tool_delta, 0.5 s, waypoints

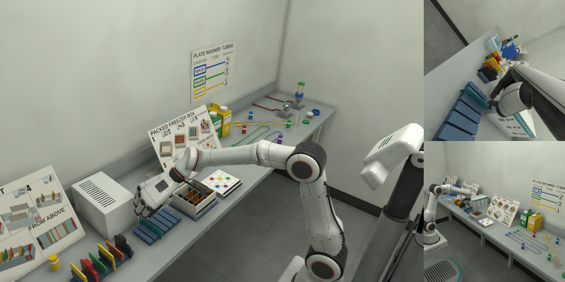R -211 858 882, -40 90 19, -64 -13 -76, 0, tips 21 53 176, 23 80 178, 9 62 106, -14 57 94, -30 56 85. Base. Camera 945, 2 50 86, 100 -4 0

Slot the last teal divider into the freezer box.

R507496518500500500501t500500499i500500500m500500500r500500499l500500500 B500500500
